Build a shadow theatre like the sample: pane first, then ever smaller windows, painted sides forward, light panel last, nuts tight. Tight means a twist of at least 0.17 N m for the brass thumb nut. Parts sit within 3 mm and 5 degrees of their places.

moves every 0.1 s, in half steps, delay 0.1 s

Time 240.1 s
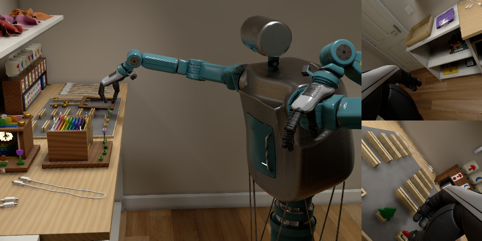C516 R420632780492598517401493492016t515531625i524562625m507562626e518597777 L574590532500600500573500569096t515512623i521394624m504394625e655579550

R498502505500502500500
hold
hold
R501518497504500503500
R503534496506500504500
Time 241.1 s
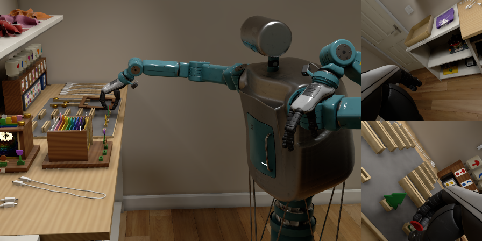C516 R420640781491598520401492493016t515531625i524562625m507562626e520599778 L574590532500600500573500569096t515512623i521394624m504394625e655579550

R500500500t500504500i500497500m500496500
Rt500506500i500495500m500494500
Rt500506500i500495500m500493499
Rt500506500i500494500m500493499
Rt500506500i500494500m500494500
Rt500506500i500494500m500499500
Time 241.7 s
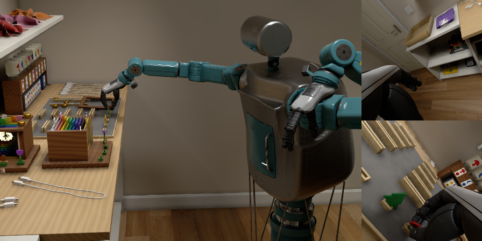C516 R420640781491598520401492493002t515538625i524555626m507555626e520599778 L574590532500600500573500569096t515512623i521394624m504394625e655579550

Rt500504498i500498499m499498498
Rt501510496i499496498m499495497
R500502500t501515493i498493496m499491495
Rt501516494i498492496
R500498500i498492497m499491496
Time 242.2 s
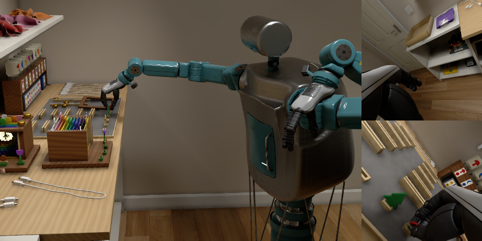C516 R420640781491598520401492493000t515540624i524554625m507554625e520599778 L574590532500600500573500569096t515512623i521394624m504394625e655579550

R500486500
R500474500
R500470500i498492497
R500476500
R499486498
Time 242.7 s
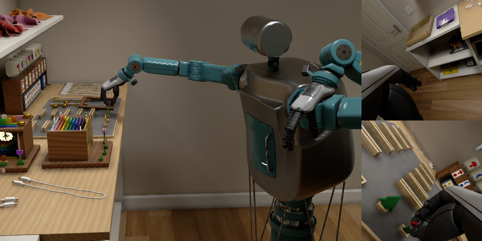C516 R420635781491598520401492493000t515539624i524554625m506553625e520598777 L574590532500600500573500569096t515512623i521394624m504394625e655579550

hold
hold
R500500500
R503498496
R513488482
R526474462
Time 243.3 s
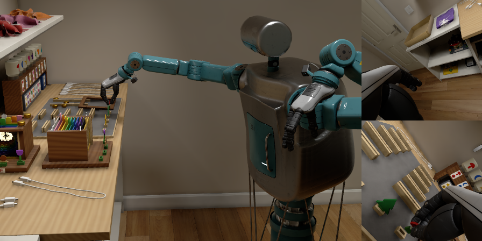C516 R420634780491598520401492493000t515539624i524554625m506553625e520597778 L574590532500600500573500569096t515512623i521394624m504394625e655579550

R536468434502500504500
R537468409505498509500
R532478396505496511500
R527488390505496511500e497498499
R522494385504496512500e484498490
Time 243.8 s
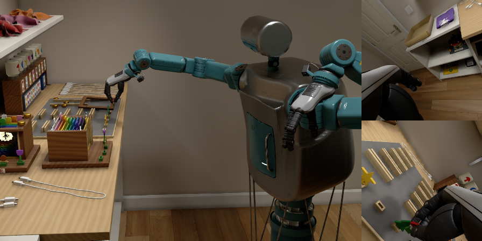C516 R428627759484596524401486491000t515539624i524554625m506553625e524595781 L574590532500600500573500569096t515512623i521394624m504394625e655579550

R518494385504496512500e472508481
R518496385504496512500e460512471
R518498385505496513500e454518463
R518496387507496514500e451520458
R518496387507496514500e447520449
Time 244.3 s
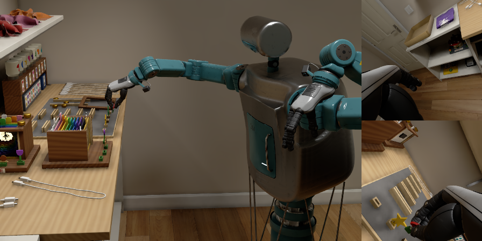C516 R432625728472592528404475487000t515539624i524554625m506553625e514599773 L574590532500600500573500569096t515512623i521394624m504394625e655579550

R518496387506496515500
R518498385506496515500
R518498385507496514500
R518498387507496514500e447516415
R518498387507496514500e452514407
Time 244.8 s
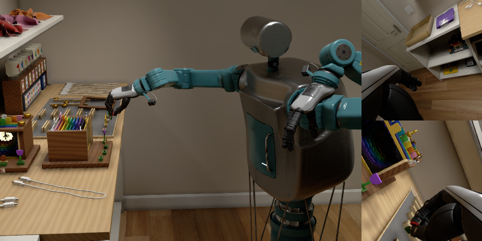C516 R436624698459585532409463481000t515539624i524554625m506553625e499604754 L574590532500600500573500569096t515512623i521394624m504394625e655579550

R516498386506494512500e459512402
R513502385505494513500e466510398
R511506386505496513500e473508395
R507510386506496512500e480510391
R503516388505496511500e490510393
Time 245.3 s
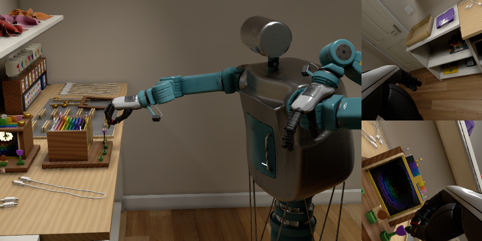C516 R438624664447577536416453475000t515539624i524554625m506553625e489607726 L574590532500600500573500569096t515512623i521394624m504394625e655579550

R502528400503498510500e500514403
R503538418502498508500e506518420
R501542450
R501536479
R500522496
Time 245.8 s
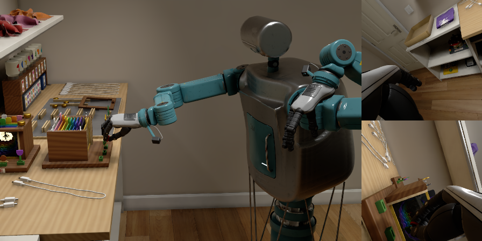C516 R438633646442573537418449473000t515539624i524554625m506553625e490612709 L574590532500600500573500569096t515512623i521394624m504394625e655579550

R500508500
hold
hold
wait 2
R500504500501500502500
R498508501
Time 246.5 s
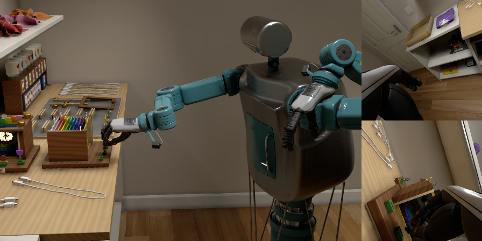C516 R438634646442573536419449473000t515539624i524554625m506553625e490612709 L574590532500600500573500569096t515512623i521394624m504394625e655579550

R500508500501500502500
R503504501
R504504500i498491496m500493496
R504504500
R504504500
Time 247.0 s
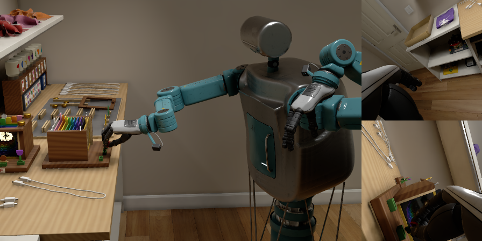C516 R438636646441572537419448472000t515539624i524553625m507553625e490613709 L574590532500600500573500569096t515512623i521394624m504394625e655579550

R504502500
R502502499501502493500
R497500499503504485500
R489498497505508475500
R486498494506510468500
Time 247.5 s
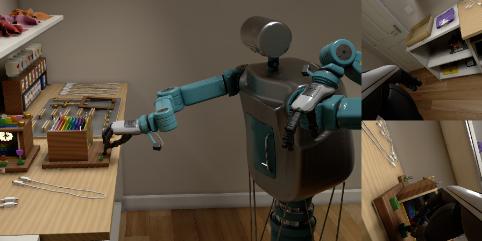C516 R438636646450577540413457474000t515539624i524553625m507553625e490612707 L574590532500600500573500569096t515512623i521394624m504394625e655579550

R483496493505512466500
R484496495505512466500
R485498497501510466500
R486498498495510469500
R487498502486506473500e498482496
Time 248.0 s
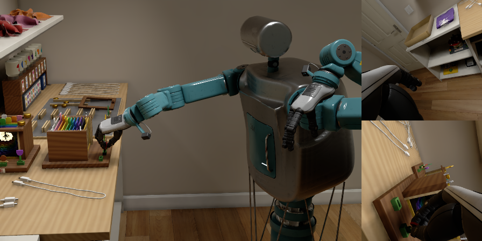C516 R436636645478587545403484482000t515539624i524553625m507553625e491607697 L574590532500600500573500569096t515512623i521394624m504394625e655579550

R490500507477504481500
R493500513472504490500
R496502513470504495500
R497502513473504496500
R498502510479502498500
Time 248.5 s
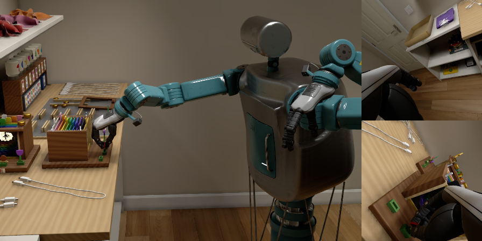C516 R434636647491597525401494489000t515539624i524553625m507553625e490609705 L574590532500600500573500569096t515512623i521394624m504394625e655579550

R500502504488500499500
R499500503
hold
hold
R499500498501502497500
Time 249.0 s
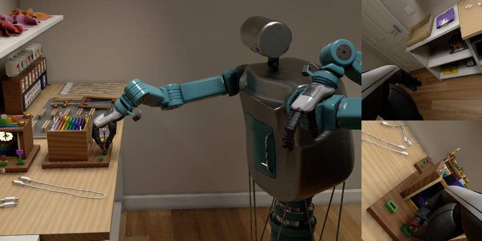C516 R434636648492598517401494489000t515539624i524553625m507553625e490610708 L574590532500600500573500569096t515512623i521394624m504394625e655579550

R499500498502502495500
R497500499503500492500
R497502499503500492500t502517493i498492497m499493497
R497504499
R499508498501502497500t502513496i498494498m499495498
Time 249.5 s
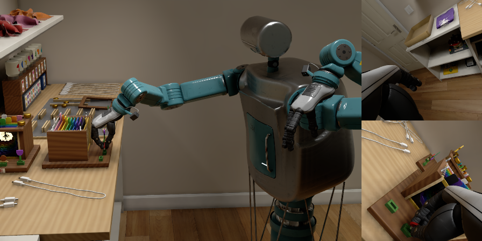C516 R434637648498598519400500490000t515540624i524554625m507554625e490609705 L574590532500600500573500569096t515512623i521394624m504394625e655579550

Rt500504499i499498499m499498499
Rt500499500i500500499m500500499
Rt500499500i500501500m500501500
Rt500498500i500502500m500502500
Rt500498500i500502500m500503500
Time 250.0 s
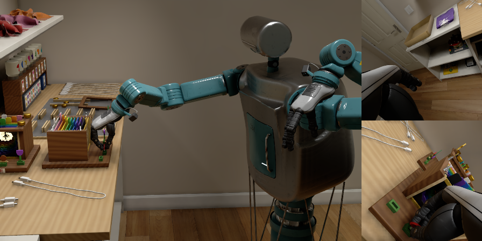C516 R434638647499598519400500491003t515537625i524555625m507555625e490609705 L574590532500600500573500569096t515512623i521394624m504394625e655579550

Rt500495500i500505500m500506500
Rm500505500
Rt500497500
hold
hold
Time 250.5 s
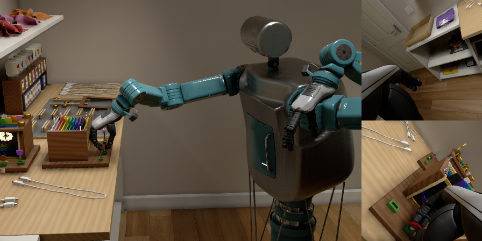C516 R434638647498598519400500491013t515533625i524560625m507561625e490609705 L574590532500600500573500569096t515512623i521394624m504394625e655579550

hold
R500482500
R500462504t500499500i500502500m499501500
R503450523
R506448546501500502500
R504460579499500503500m500501500
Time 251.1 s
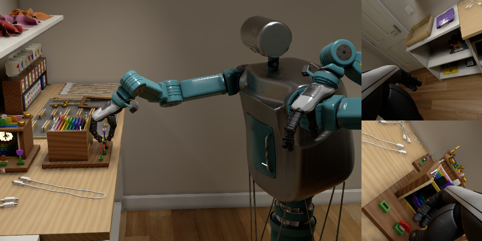C516 R435628652498598519400499491015t515532625i524562625m506562625e489605708 L574590532500600500573500569096t515512623i521394624m504394625e655579550

R501478603499500503500e497502598
R498490614500500504500
R494494615500500504500
R489498614500500504500
R484500614500500504500
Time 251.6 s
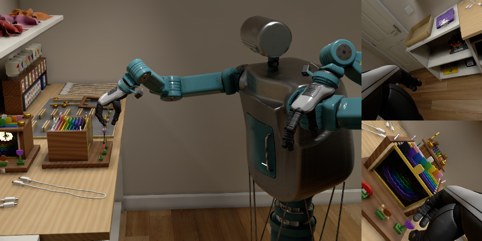C516 R434625682493598518401495491016t515532625i524562625m506563625e491608735 L574590532500600500573500569096t515512623i521394624m504394625e655579550

R482502613498500505500
R482504613
R480504614498500505500e542492586
R479504612498500505500e547488582
R479504612498500505500e550490575
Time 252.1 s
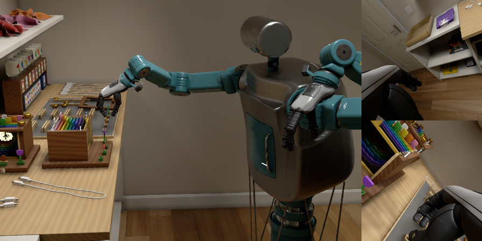C516 R430626712488598517401490491016t515532625i524562625m506563625e503607759 L574590532500600500573500569096t515512623i521394624m504394625e655579550

R479506612500502504500e550486567
R480506614500502504500
R480504614498500505500
R481504611498500505500
R481504611500500504500
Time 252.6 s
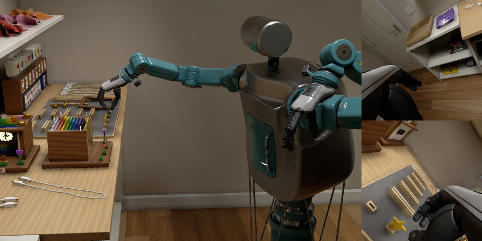C516 R425627742484597516401486491016t515532625i524562625m506563625e516603774 L574590532500600500573500569096t515512623i521394624m504394625e655579550

R481504607500500504500
R482504597500500504500
R486502573
R491500548
R496502522
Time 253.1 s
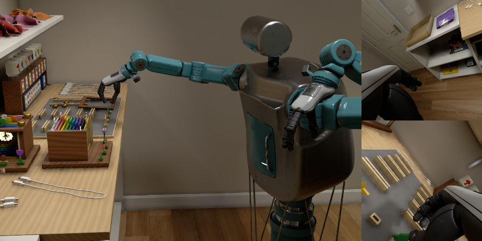C516 R421627765482597516402483491016t515532625i524562625m506563625e522600779 L574590532500600500573500569096t515512623i521394624m504394625e655579550

hold
hold
hold
R500518500
R500538500
R500550500
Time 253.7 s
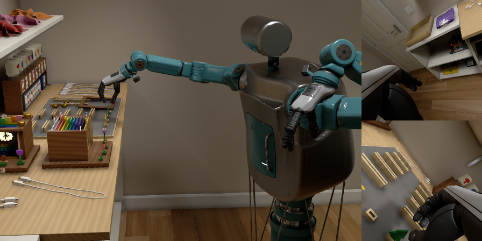C516 R421630765482597516402483491016t515532625i524562625m506563625e522600779 L574590532500600500573500569096t515512623i521394624m504394625e655579550

R500550500
R502546499
R502538499
R499522498
hold
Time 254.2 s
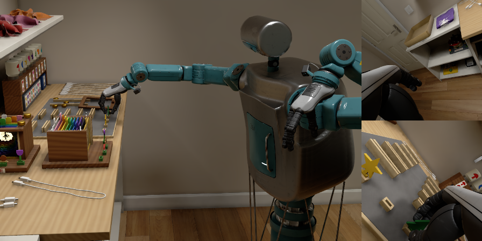C516 R421642765482597516402483491016t515532625i524562625m506563625e523602779 L574590532500600500573500569096t515512623i521394624m504394625e655579550

R500500500
Rt500504500i500498500m500497500
Rt500506500i500495500m500495500
Rt500506500m500495500
Rt500506500i500495500m500495500
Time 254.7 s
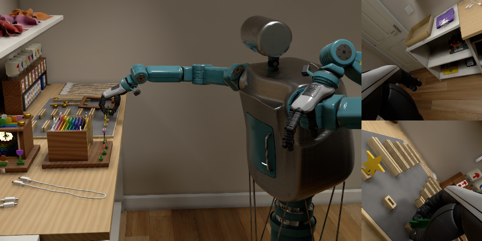C516 R421642765482597516402483491007t515537625i524558625m506558625e524602779 L574590532500600500573500569096t515512623i521394624m504394625e655579550

Rt500505500i500495500m500495500
Rt500505500i500495500m500495500
Rt500503499i500499499m500499499
Rt501509497i499497498m500497498
Rt501515494i498495497m500495496
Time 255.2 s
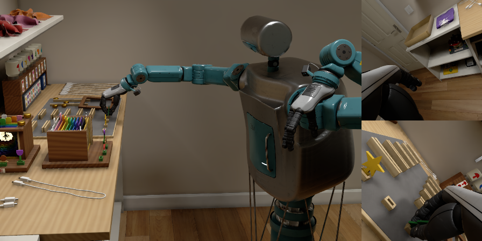C516 R421642765482597516402483491001t515540625i524556625m506556625e523602779 L574590532500600500573500569096t515512623i521394624m504394625e655579550

Rt502517493i498492497m499493496
R500496500
R500486500m499492496
R500474500
R500472500
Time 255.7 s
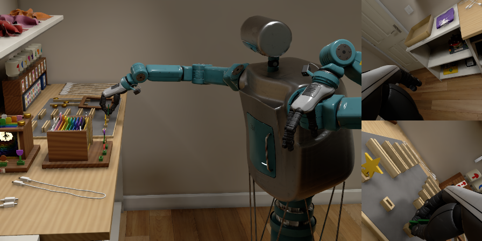C516 R421639765482597516402483491000t515542624i524556625m506555625e523602779 L574590532500600500573500569096t515512623i521394624m504394625e655579550

R500476500
R499486498
hold
hold
hold
R507494478
